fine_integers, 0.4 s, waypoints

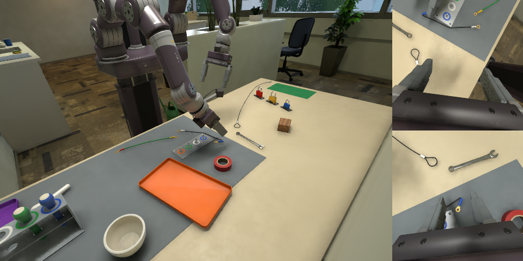R 558 -70 867, 20 55 -81, 94 -33 1, 48. L 420 62 988, -4 -37 -93, -96 -24 14, 94. Camera 954 -573 1282, -60 58 -55, 72 69 -6
55795,-7045,86728,-21947,-15665,-7178,4821,42009,6226,98834,22271,-16942,2793,9400

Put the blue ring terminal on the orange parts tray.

55802,-7046,84624,-21952,-15664,-7192,4821,41995,6244,96727,22279,-16955,2821,9400
